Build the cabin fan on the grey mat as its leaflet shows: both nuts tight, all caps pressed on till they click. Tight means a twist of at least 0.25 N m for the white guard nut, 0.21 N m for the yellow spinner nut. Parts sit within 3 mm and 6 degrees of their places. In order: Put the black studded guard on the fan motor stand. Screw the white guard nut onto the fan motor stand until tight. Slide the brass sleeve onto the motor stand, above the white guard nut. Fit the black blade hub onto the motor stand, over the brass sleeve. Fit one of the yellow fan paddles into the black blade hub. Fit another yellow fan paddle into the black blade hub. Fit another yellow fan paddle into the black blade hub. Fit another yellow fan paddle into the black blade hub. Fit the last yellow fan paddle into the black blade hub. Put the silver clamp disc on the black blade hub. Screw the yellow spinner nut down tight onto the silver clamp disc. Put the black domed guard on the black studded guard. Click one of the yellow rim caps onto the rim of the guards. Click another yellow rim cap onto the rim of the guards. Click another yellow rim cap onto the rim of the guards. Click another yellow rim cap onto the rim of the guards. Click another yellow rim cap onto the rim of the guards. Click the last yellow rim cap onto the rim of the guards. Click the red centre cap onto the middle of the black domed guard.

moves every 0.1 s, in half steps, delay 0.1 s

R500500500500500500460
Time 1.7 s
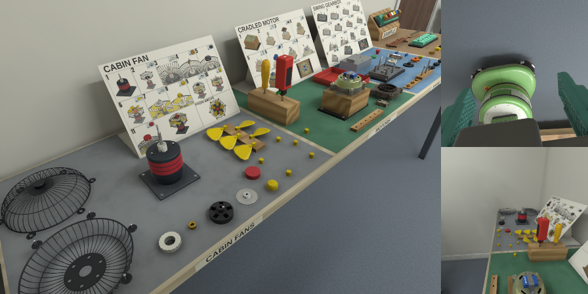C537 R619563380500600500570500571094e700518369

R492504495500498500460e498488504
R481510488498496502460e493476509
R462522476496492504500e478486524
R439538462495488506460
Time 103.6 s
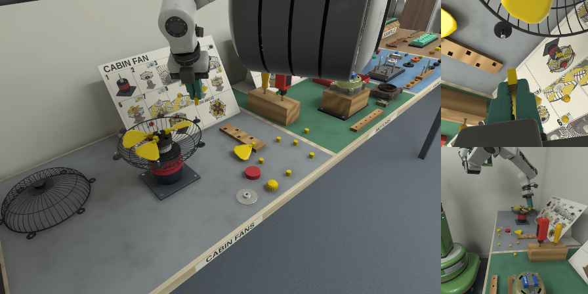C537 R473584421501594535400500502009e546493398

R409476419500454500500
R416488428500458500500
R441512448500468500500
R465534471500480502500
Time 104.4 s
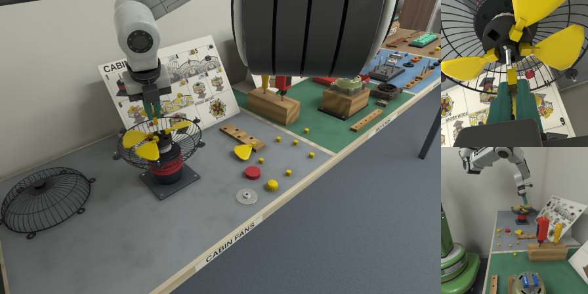C537 R452588403487594532407500464009e531498403

R500502500
hold
hold
hold
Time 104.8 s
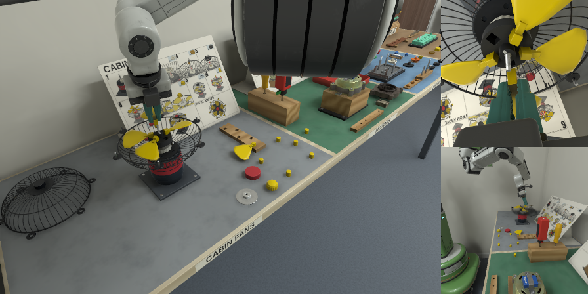C537 R452589403488594532407500464009e531498403

R502510500
R502520500
R500524498
R500520498
R500512500
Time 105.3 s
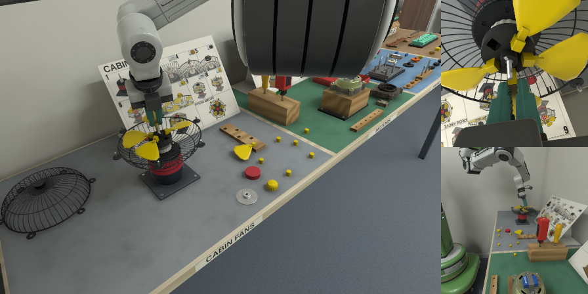C537 R452593403488594532407500464009e531501403

hold
hold
hold
R500506500
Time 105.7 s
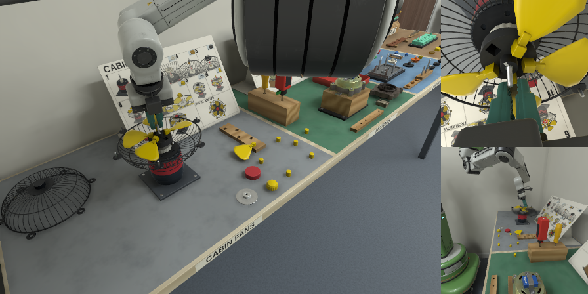C537 R452594403488594532407500464009e531501404

R500512500500500500510
R500512500500500500508
R500506498
hold
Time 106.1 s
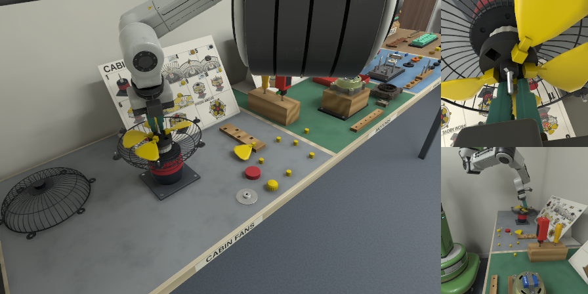C537 R452596403488594532407500464019e530503404

hold
hold
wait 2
R500484500
R502468502500496500506
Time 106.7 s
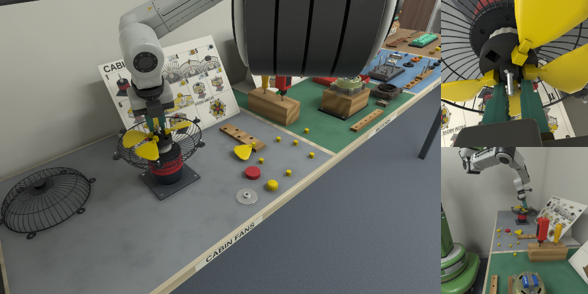C537 R452595403488594532407500464017e530502404

R508450503500486500500
R520442506500472500500
R547456516500456500500
R572480527498442500500
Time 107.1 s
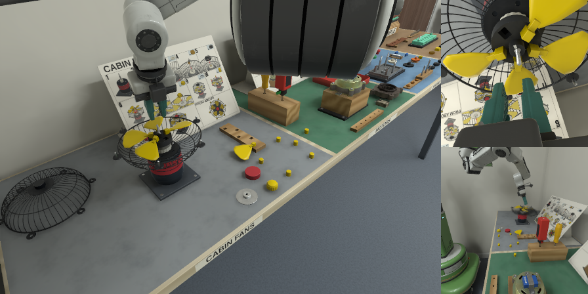C537 R457585405482594530415500447023e541494400

R584504530498438500500e609476454
R582516530500440500500e597488455
R580522528500442500500
R578524527500444500500
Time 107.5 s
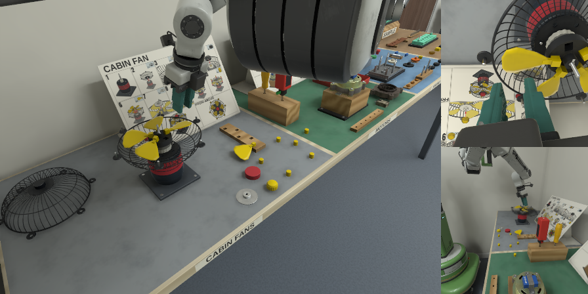C537 R474587411472594519445500416023e562492391

R576526525500444502500
R576528525500442500500e583574454
R580530526502440500500e584606446
R582532526500438500500e567626446
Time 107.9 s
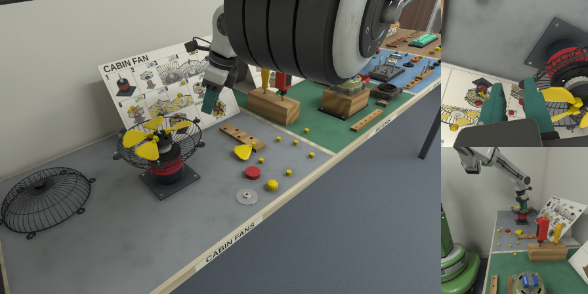C537 R490593417466594506483500401023e579507381

R588538528500434500500e547622450
R594544529500430500500e524596464
R592556527500428500500e506568480
R586570526500426500500
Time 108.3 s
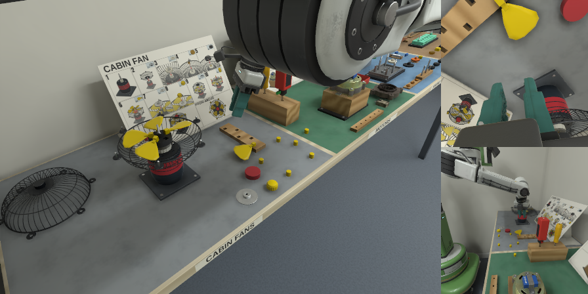C537 R509602423467594489531500405023e586528373

R563576516500436498500
R530576505502454498500
R504564496502472498500
R493548493
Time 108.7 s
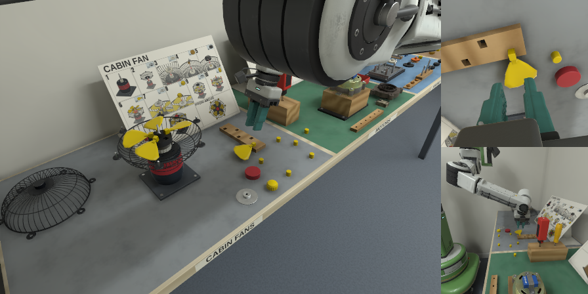C537 R517617424473594478562500422023e581536375

R493528493
hold
hold
hold
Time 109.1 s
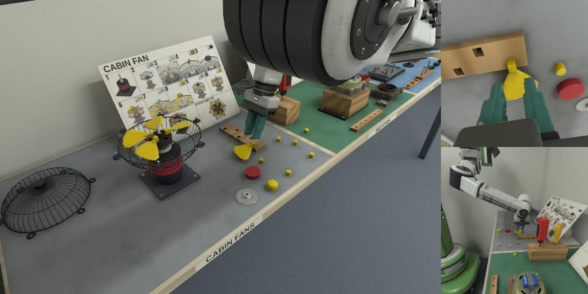C537 R516621423474594478563500422023e580538376

R500502500
R502514500
R502528500e500522496
R500534498500502500500
R498530498500502500477
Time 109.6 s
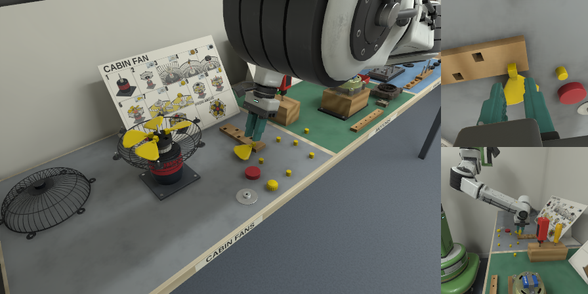C537 R516625424474594479563500422023e580542376

R500516500
R500510500
hold
hold
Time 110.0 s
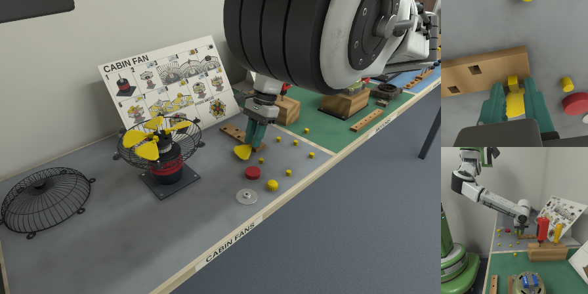C537 R516629423473594479562500422023e579543375

hold
hold
hold
hold
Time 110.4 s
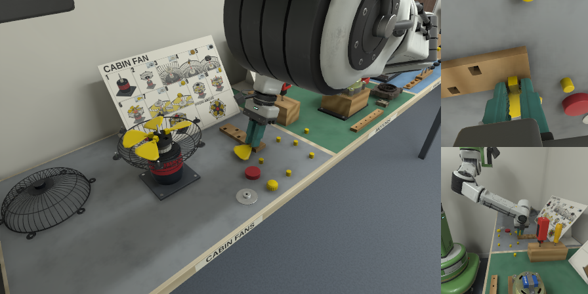C537 R516629423473594479562500422010e579543375

hold
R500484500
R500464498500496500500
R498432496500478500500
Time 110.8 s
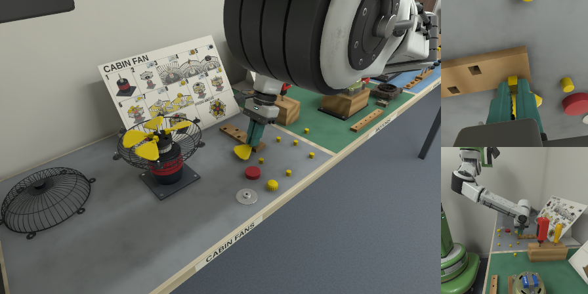C537 R516627423474594479562500422009e580541376

R495408493500458500500
R481392486500440500500
R466390475498428500500
R445400465498424500500
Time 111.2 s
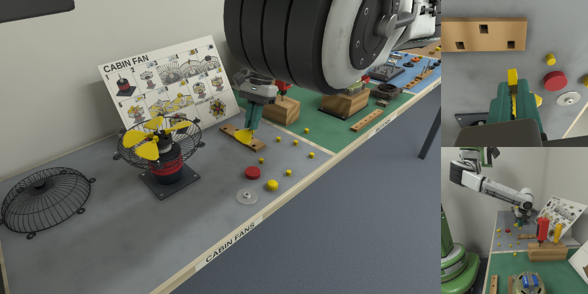C537 R514607421482594472585500447009e578528381

R426416457498424500500
R412432449498424500500
R407444447498424500500
R403454445500424500500
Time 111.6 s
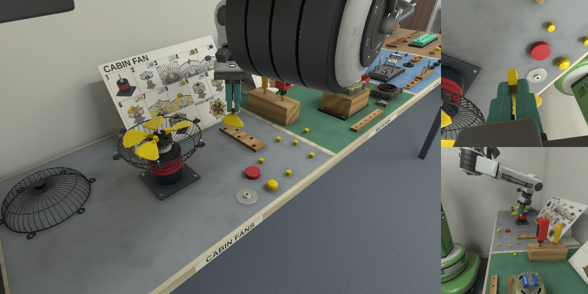C537 R498591412500594466600500500009e565518392

R401460446500424500500
R399462446500424500500
R400466448500426500500
R406476451500430500500
